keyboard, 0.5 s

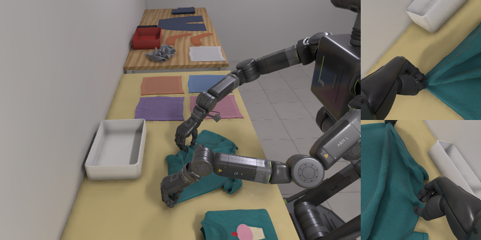R 12 806 1054, -1 100 0, -85 -1 -52, 18, tips 15 30 125, 20 63 126, 4 63 125, -13 64 121, -28 64 109. L -46 802 749, 0 100 0, 99 0 -15, 0, tips 15 -40 125, 22 -53 127, 3 -48 125, -13 -47 122, -27 -49 109. Base. Camera 823, -1 53 85, 100 3 0

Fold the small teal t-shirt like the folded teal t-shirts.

R> x17 thumb 0 7 0 index 1 -6 0 middle 0 -7 0 ring 0 -6 0 little 0 -8 0
